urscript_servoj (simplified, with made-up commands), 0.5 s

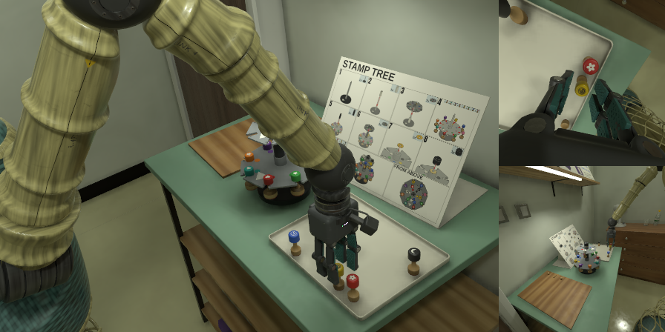R joints 163 28 -22 125 -34 -32 94, 518 -500 68, 0 0 -100, -100 9 0, 40. Torso joints 499. Base. Camera -14 -983 779, 51 67 -54, 73 -67 -15
servoj([2.8381, 0.4830, -0.3864, 2.1790, -0.5940, -0.5627, 1.6430])
rq_move(164)
set_torso([0.499])
set_base([0.000, 0.000, 0.0000])

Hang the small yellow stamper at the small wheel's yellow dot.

servoj([2.8405, 0.4834, -0.3877, 2.1790, -0.5928, -0.5640, 1.6408])
rq_move(251)
set_torso([0.498])
set_base([0.000, 0.000, 0.0002])
